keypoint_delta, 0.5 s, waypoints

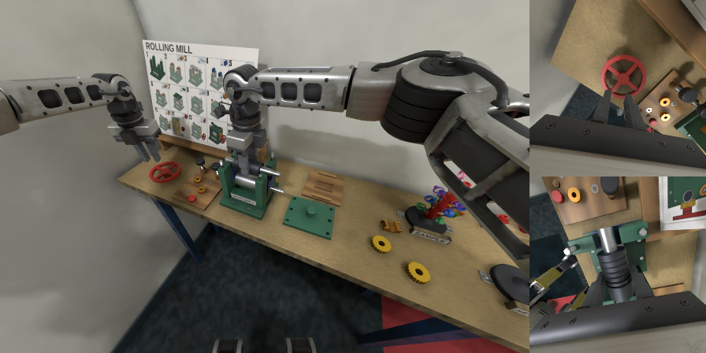R -43 321 374, 0 100 0, 40 0 92, 41. L -363 351 448, 0 100 0, 100 0 1, 24. Base. Camera 1292, 0 70 72, 100 0 0

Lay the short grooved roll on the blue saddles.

R500511499504501511495501491 L500500499 B500500500
